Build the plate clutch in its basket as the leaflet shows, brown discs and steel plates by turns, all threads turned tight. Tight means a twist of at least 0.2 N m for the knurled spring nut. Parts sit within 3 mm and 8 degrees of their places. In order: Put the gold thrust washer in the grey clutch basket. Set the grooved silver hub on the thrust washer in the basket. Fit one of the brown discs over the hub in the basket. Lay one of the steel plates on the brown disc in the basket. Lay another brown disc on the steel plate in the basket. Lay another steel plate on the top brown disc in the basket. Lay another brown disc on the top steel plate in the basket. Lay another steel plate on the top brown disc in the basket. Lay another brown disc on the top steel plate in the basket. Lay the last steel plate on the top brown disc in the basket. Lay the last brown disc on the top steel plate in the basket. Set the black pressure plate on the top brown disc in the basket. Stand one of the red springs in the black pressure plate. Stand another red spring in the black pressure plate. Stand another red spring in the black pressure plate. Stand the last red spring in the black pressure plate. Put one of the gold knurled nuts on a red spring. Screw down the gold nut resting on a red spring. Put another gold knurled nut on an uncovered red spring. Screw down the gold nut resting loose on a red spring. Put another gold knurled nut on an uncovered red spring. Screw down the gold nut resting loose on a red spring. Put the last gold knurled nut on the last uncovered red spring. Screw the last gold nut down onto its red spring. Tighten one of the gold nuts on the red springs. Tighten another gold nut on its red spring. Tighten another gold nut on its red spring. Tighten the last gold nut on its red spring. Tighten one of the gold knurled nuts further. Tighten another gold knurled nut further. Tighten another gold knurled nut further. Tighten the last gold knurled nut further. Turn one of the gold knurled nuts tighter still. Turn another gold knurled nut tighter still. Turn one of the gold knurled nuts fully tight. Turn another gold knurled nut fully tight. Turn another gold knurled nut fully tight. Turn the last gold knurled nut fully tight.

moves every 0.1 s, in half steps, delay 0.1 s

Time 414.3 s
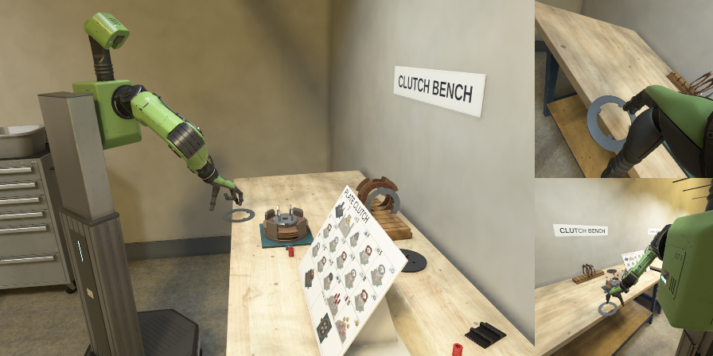C519 R451648606498600497587503550096t516488623i524603625m507606625r490540566e437564529

B500500464
B500500448
R499500496500500500500 B500500438
B500500436
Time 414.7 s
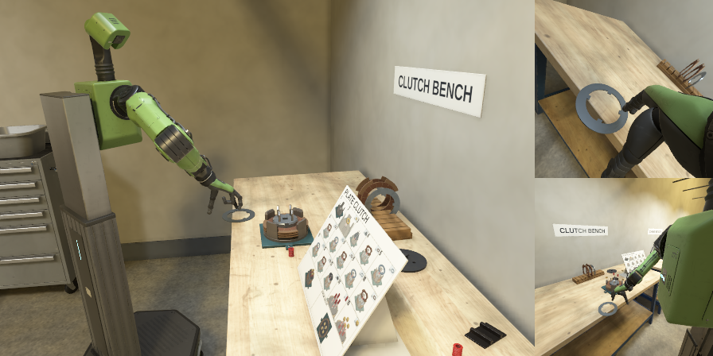C519 R450648594498600497592503540096t516488623i524602626m507606625r490540566e430564521

B500500440
B500500452
B500500468
hold
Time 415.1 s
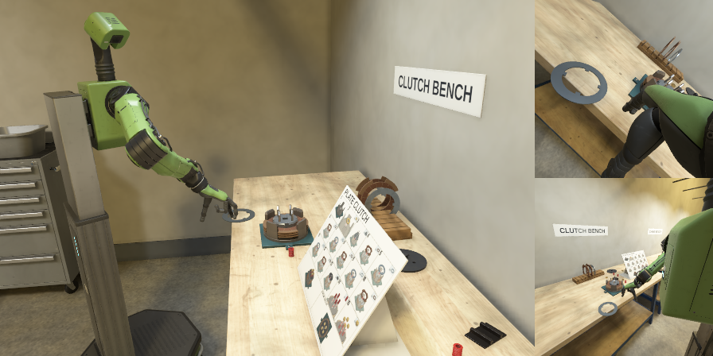C519 R447648576497600497597503525096t515488623i524602626m507606625r490540566e414564507

R502500504
hold
hold
hold
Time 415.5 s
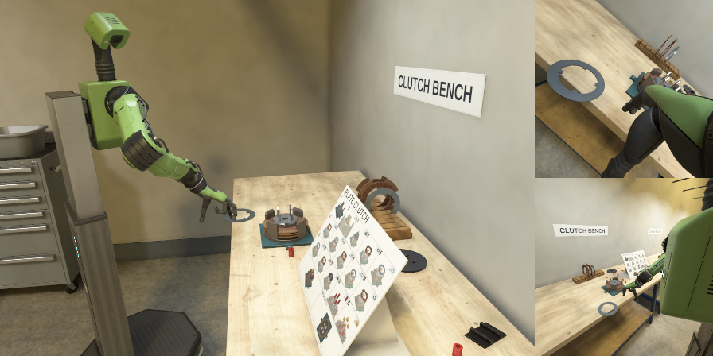C519 R447648575498600497597503524096t515488623i524602626m507606625r490540566e411564506

R500500500500498500500t500503501i500502499m500499500
R499502503495488498500t500513501i500494500m500490500
R496504506488478494500t499515501i500491499m500488500
R494506507482466491500t499512500i500492499m500488500
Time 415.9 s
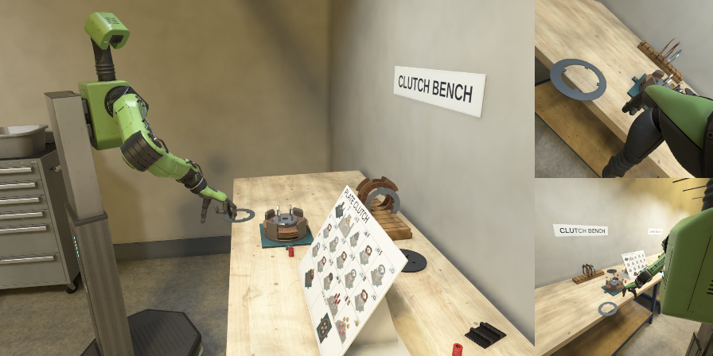C519 R447649576499600495596503529087t516496625i523597627m507600625r490540566e411564506

R494506510479456488500t500511500i500491499m500488500
R493508512476452487500t500513500i500488500m500488500
R492508515476452487500t500514500i500488500m500488500
R491508518475452485500t500511500i500488500m500488500
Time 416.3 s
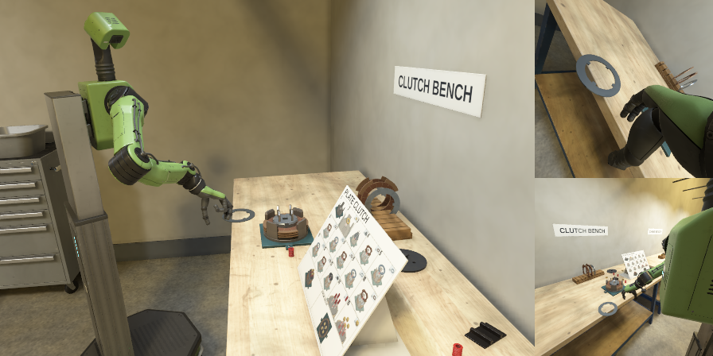C519 R446650577510598481582502557057t515512625i523583625m507585625r490540566e401574506

R491508518475452485500t500509500i500488500m500488500
R487510519475454485500t500509500i500488500m500488500
R487510519475454485500t500510500i500488500m500488500
R483512519475454485500t500510500i500495500m500490500
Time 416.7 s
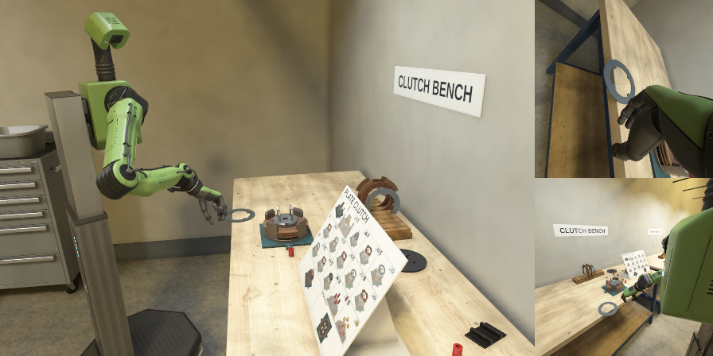C519 R444652581529591470559508580029t515525625i523568625m507569625r490540566e389586509

R483512519475454485500t500504500i500495500m500495500
R483514519474454483500t500504500i500497500m500497500
R482514518474452483500t500503498i500496499m500498499
R481516516474452482500t500502500i500499500m500499500
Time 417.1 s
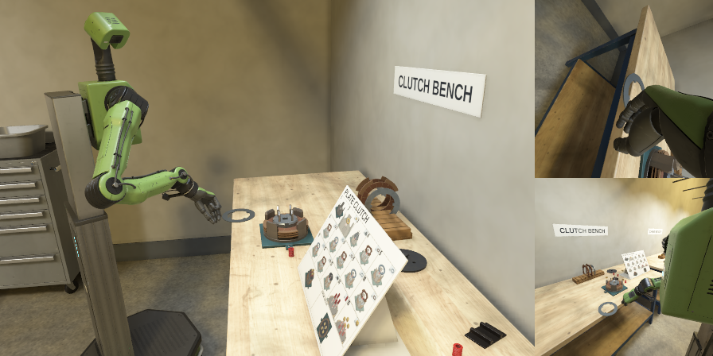C519 R441654585549581468531518593015t515532625i523561625m507561625r490540566e376596515

R481516516471450481500
R482516513470450479500
R485516511469450477500
R489516510470450474500
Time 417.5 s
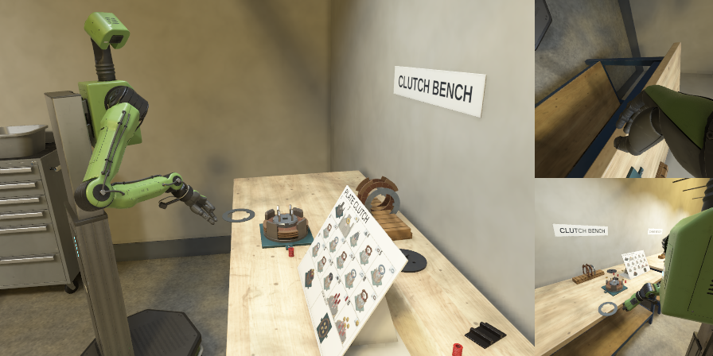C519 R439657588570566474501536593013t515533625i523561626m507561625r490540566e364601522

R490516507469448473500
R489514505468450471500
R491512504468450471500
R494512505468452469500
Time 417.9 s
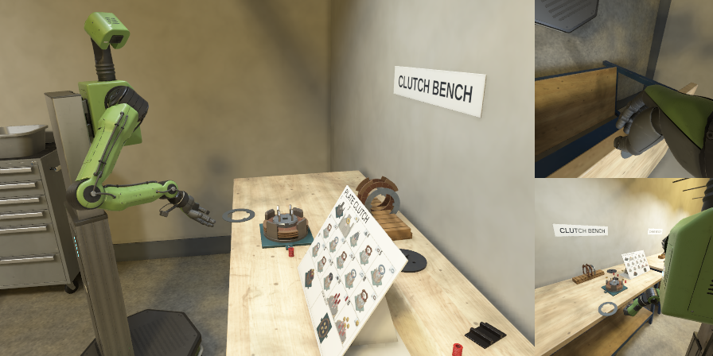C519 R437659590588546491478557579013t515533625i523561626m507561625r490540566e355602526

R493514503468452469500
R495512503468454469500
R495510503467454467500
R496510502467454467500
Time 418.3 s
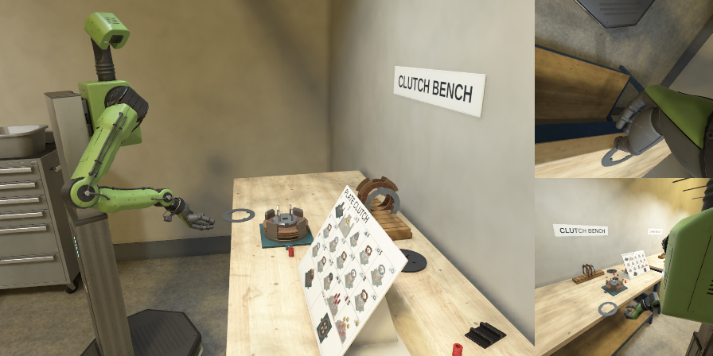C519 R437661592595526515470579554013t515533625i523561626m507561625r490540566e351601527

R496510500468454464500
R496510502468456464500
R496510502468458464500
R500508504468460464500
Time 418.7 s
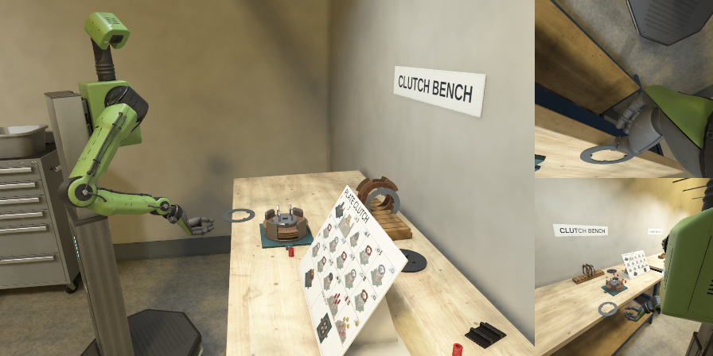C519 R436663593590509542479595525013t515533625i523561626m507561625r490540566e349600527

R504508505469464468500
R513506509476474474500
R519504511483484484500
R513502509491494491500
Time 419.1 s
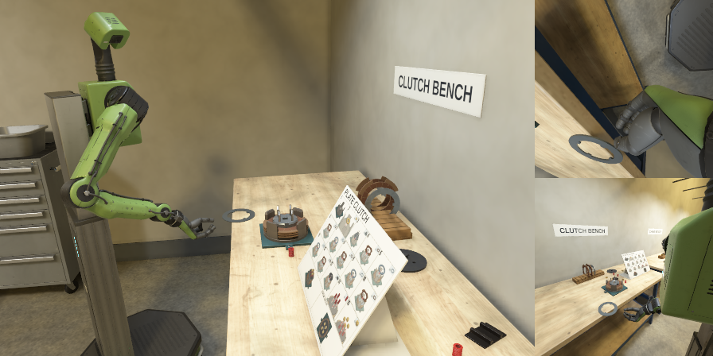C519 R437664595579501561497600503013t515533625i523561626m507561625r490540566e350601527

hold
R499500503500500500500
hold
R501500502
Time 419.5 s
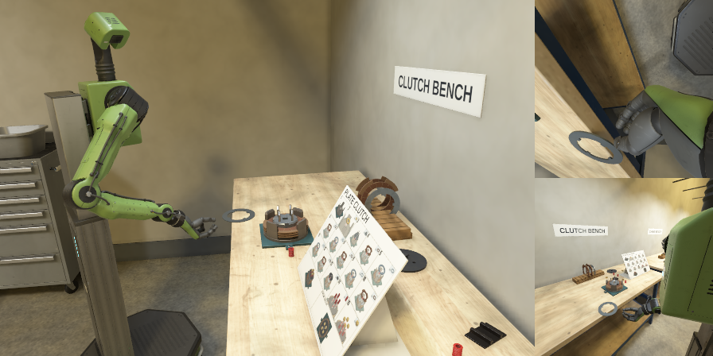C519 R438664596578500562499600501013t515533625i523561626m507561625r490540566e351602528

R510500506500502500500
R518500514500504500500
R522498518498504501500
R522498518498504501500
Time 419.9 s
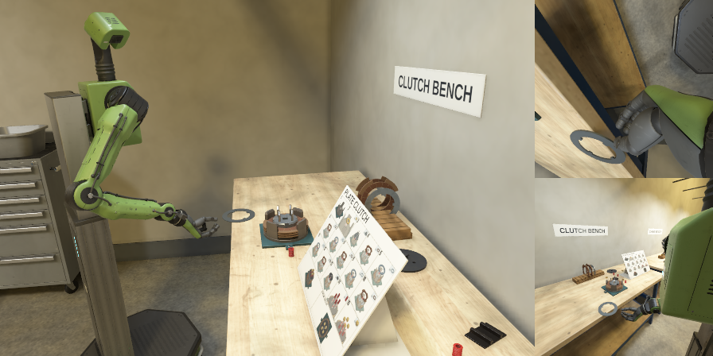C519 R440664598580500561499600501013t515533625i523561626m507561625r490540566e352604530

R521500517500504500500
R520500515
R518500514500502500500
R518500514500502500500
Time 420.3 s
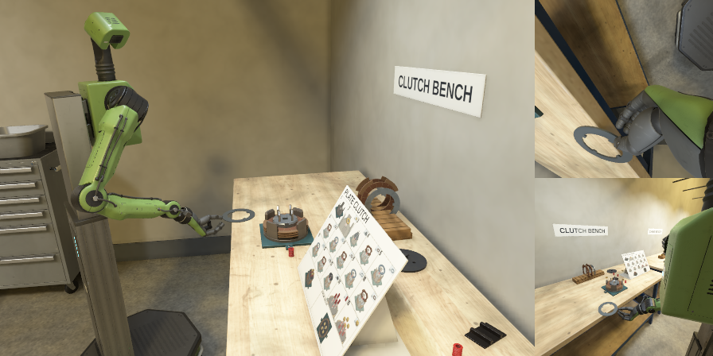C519 R445664602581500559499600500013t515533625i523561626m507561625r490540566e353608534

R518500514500502500500
R518500514
R511500508500502500500
R504500503500500500500
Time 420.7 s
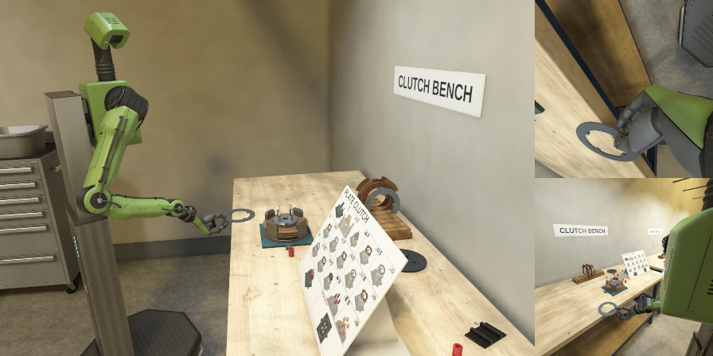C519 R448664604582500557500600500013t515533625i523561626m507561625r490540566e355611537

hold
Rt500505500i500495500m500496500
Rt500506500m500495500
Rt500506500i500494500m500495500
Rt500506500i500494500m500495500
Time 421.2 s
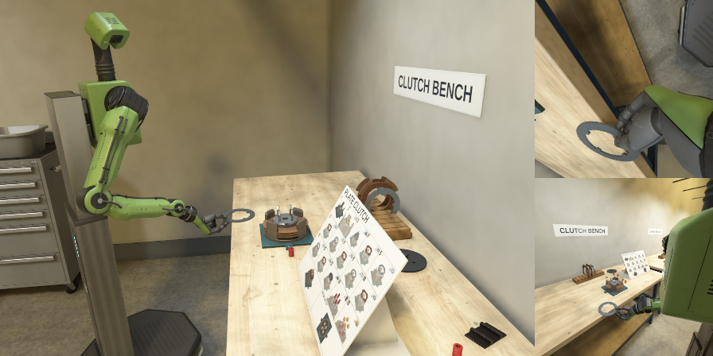C519 R448664604582500557500600500006t515537625i524557626m507558625r490540566e355611538

Ri500494500m500495500
Rt501507497i499496498m499497498
Rt502519492i498491495m499493495r500500498
Rt504530485i496487493m499488492r500500497
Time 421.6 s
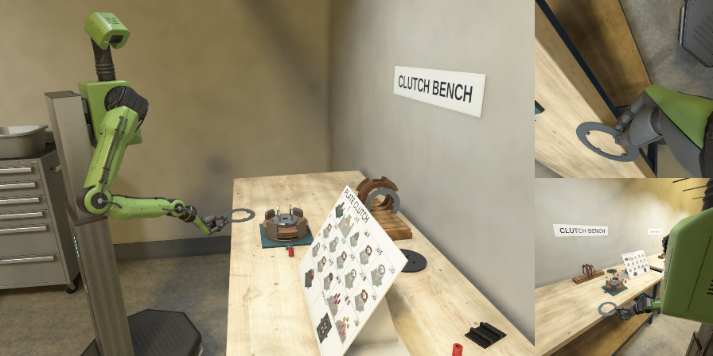C519 R448664604582500557500600500000t515539625i524554627m507554626r490540566e355611538

Rt504531485i496485493m499487493r500500497
R500498500r500500497
R500492500r500500497
R500484500r500500497
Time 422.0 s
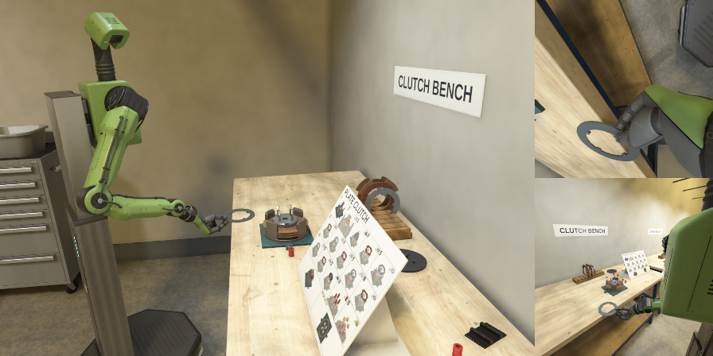C519 R448664604582500557500600500000t515542624i522554625m507554625r490540562e355611538

R502474499500498500500r500500497
R502468499
R500466500r500501498
R501466502502498499500
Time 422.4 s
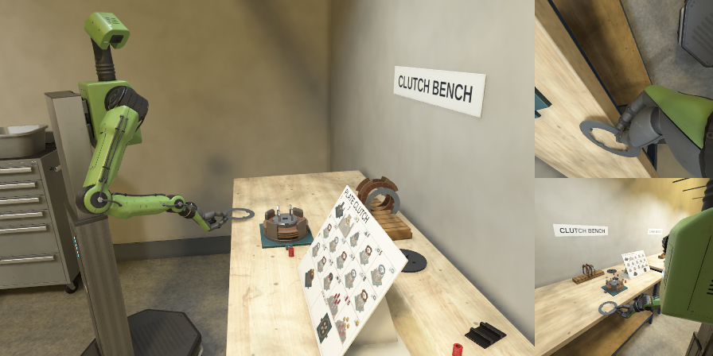C519 R449659604581501558500600500000t515542624i522554625m507554625r490540558e356609535

R501464502
R503464501501496497500t504530485r500501499
R505460502
R507458501
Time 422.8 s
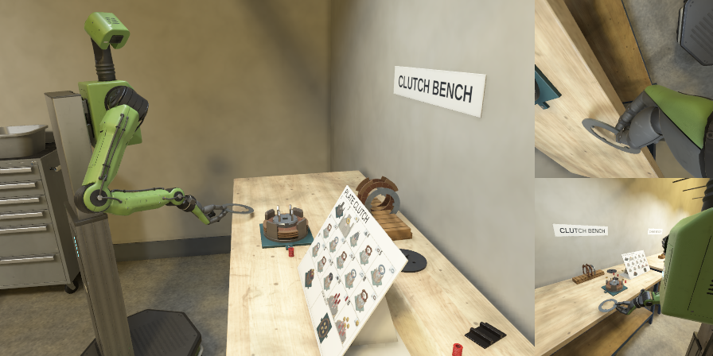C519 R449652604580500559500600500000t515541624i522554625m507554625r490542557e358607530

R505456502500498500500r499501499
R504460503
R503468505501498497500
R502476504501498497500
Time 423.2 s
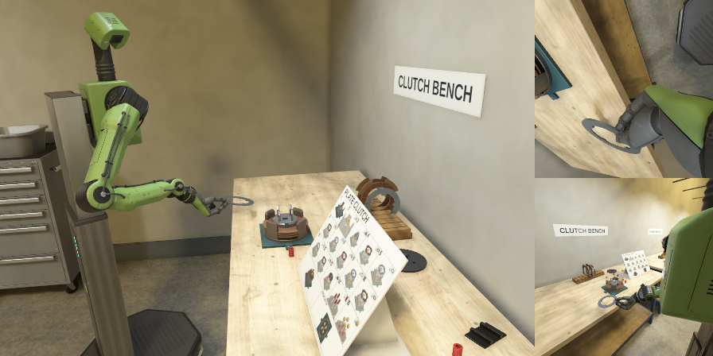C519 R450643604579501561499600500000t515541624i522554625m507554625r489543556e364603524

hold
R501494502
hold
hold
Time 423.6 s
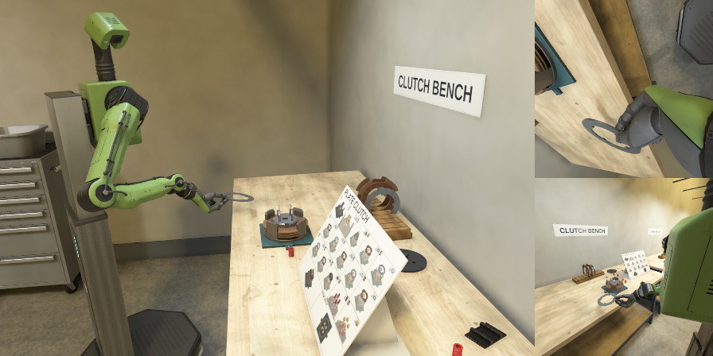C519 R450640604579501562499600500000t515541624i522554625m507554625r489543556e366602522

R508496498500502500500
R516492492499504503500
R523488489498506505500
R529484486498510505500
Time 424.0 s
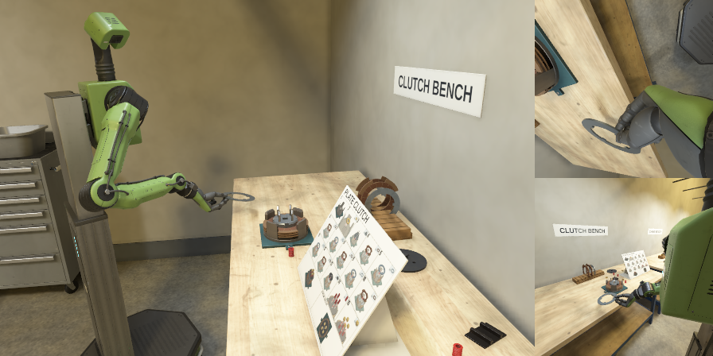C519 R451639603579502561498600499000t515541624i522554625m507554625r489543556e369601521

R536478483498512505500
R542474480497514504500
R548470475495518503500
R552466471496520502500
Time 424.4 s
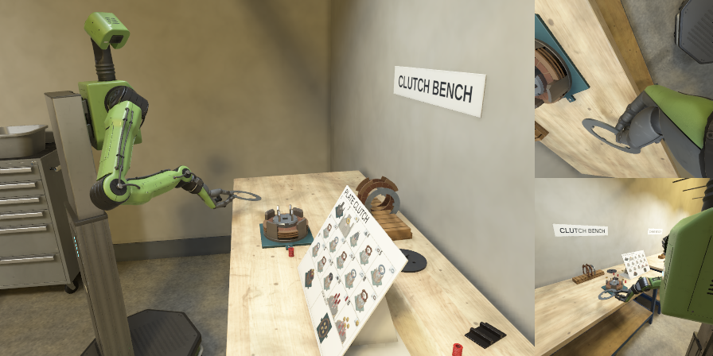C519 R458635599584507554494600497000t515541624i522554625m507554625r489543556e381597516

R555464467496522500500
R555464467496522497500
R556466464496524495500
R557468462497524495500
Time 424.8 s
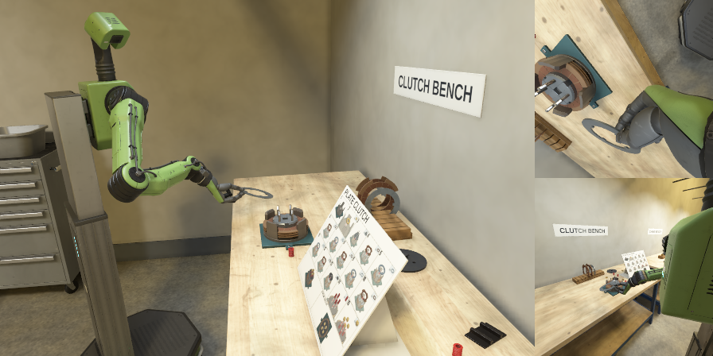C519 R470628592591509541492600495000t515541624i522554625m507554625r489543556e397588512

R555474458499524494500
R556480456499524494500
R553488453500524496500
R548494453502522495500
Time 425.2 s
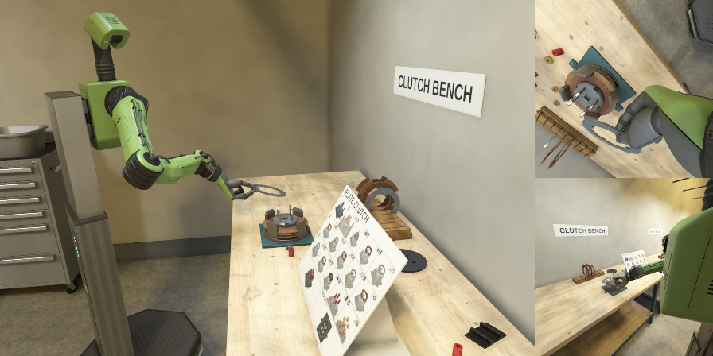C519 R482623582597507525494600495000t515541624i522554625m507554625r489543556e409579511

R540502454503518496500
R532508456504516498500
R522512463503514501500
R517512470502512499500
